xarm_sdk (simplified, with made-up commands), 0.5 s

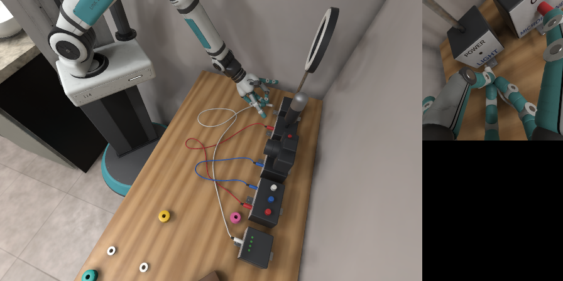R 455 572 48, 63 47 -62, -50 -36 -79, 5, tips 0 -9 144, 98 -32 140, 8 6 146, -9 9 146, -103 -33 138. Camera 868 65 719, -46 27 -85, 51 86 -1
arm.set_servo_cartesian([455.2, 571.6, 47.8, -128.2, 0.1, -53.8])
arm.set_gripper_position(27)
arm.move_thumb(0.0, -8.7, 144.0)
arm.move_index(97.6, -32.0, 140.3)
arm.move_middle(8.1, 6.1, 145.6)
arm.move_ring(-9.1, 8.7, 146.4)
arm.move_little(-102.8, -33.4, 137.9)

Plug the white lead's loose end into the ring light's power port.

arm.set_servo_cartesian([462.2, 577.0, 48.1, -127.8, 0.4, -55.3])
arm.set_gripper_position(0)
arm.move_thumb(0.0, -8.6, 144.0)
arm.move_index(97.7, -32.1, 140.3)
arm.move_middle(4.7, 5.8, 144.2)
arm.move_ring(-5.2, 7.1, 144.0)
arm.move_little(-104.4, -33.8, 137.3)
